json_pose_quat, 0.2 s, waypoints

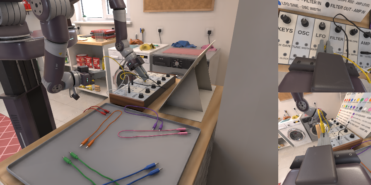R 353 -70 1023, 56 82 -10, 82 -57 -1, 2. L 529 119 939, 61 -25 -75, -38 -92 0, 10. Base. Camera 655 -825 1286, -16 89 -42, 99 16 -3
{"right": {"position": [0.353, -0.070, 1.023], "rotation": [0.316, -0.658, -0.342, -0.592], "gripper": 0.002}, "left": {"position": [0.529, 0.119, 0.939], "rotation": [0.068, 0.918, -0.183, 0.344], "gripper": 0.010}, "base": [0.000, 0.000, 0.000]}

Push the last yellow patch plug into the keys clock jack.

{"right": {"position": [0.353, -0.070, 1.022], "gripper": 0.000}, "left": {"position": [0.528, 0.119, 0.927], "rotation": [0.067, 0.919, -0.183, 0.343], "gripper": 0.000}}
